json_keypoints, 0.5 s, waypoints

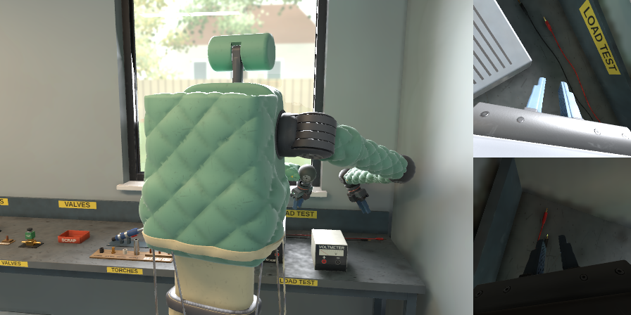R 968 -377 166, 8 -49 -87, -72 -63 29, 24. L 757 -53 214, 34 28 -90, 86 -49 17, 24. Base. Camera -1046 -452 762, 91 37 -16, 38 -93 0
{"right": {"points": [959.1, -317.9, 270.3, 984.3, -362.8, 159.7, 952.6, -390.6, 172.5]}, "left": {"points": [716.9, -87.2, 322.2, 776.3, -64.1, 218.1, 738.4, -42.6, 210.7]}, "base": [0.0, 0.0, 0.000]}

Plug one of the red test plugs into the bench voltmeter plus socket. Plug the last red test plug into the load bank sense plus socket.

{"right": {"points": [973.0, -375.5, 221.2, 1018.6, -417.0, 115.9, 977.5, -432.9, 113.7]}, "left": {"points": [833.9, 22.2, 234.0, 869.3, 76.1, 130.5, 825.8, 73.2, 123.5]}, "base": [0.1, -0.2, 0.000]}
